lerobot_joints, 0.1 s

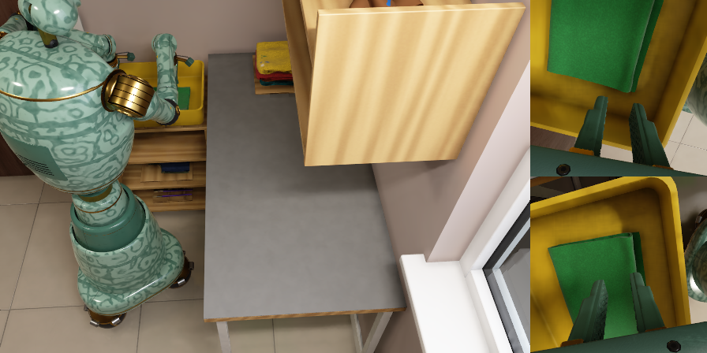R joints 39 -7 -29 79 138 133 44, 508 -48 853, 10 0 -99, -88 -47 -9, 24. L joints 72 39 -95 112 89 -97 -135, 405 159 855, 9 5 -99, -88 -46 -10, 24. Torso joints 356. Base. Camera -738 -1020 2193, 57 26 -78, 42 -91 0
{"right_j1.pos": 38.5, "right_j2.pos": -6.8, "right_j3.pos": -29.0, "right_j4.pos": 78.5, "right_j5.pos": 138.3, "right_j6.pos": 132.7, "right_j7.pos": 44.1, "right_grip.pos": 22, "left_j1.pos": 72.4, "left_j2.pos": 39.1, "left_j3.pos": -95.1, "left_j4.pos": 112.5, "left_j5.pos": 88.7, "left_j6.pos": -96.8, "left_j7.pos": -135.2, "left_grip.pos": 22, "t1.pos": 355.7, "forward.pos": 0.0, "left.pos": 0.0, "turn_left.pos": 0.0}

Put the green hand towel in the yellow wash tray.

{"right_j1.pos": 40.0, "right_j2.pos": -6.5, "right_j3.pos": -29.6, "right_j4.pos": 79.4, "right_j5.pos": 137.9, "right_j6.pos": 135.5, "right_j7.pos": 43.1, "right_grip.pos": 22, "left_j1.pos": 74.2, "left_j2.pos": 39.6, "left_j3.pos": -94.8, "left_j4.pos": 113.7, "left_j5.pos": 90.7, "left_j6.pos": -98.2, "left_j7.pos": -134.3, "left_grip.pos": 22, "t1.pos": 355.7, "forward.pos": 0.0, "left.pos": 0.0, "turn_left.pos": 0.0}
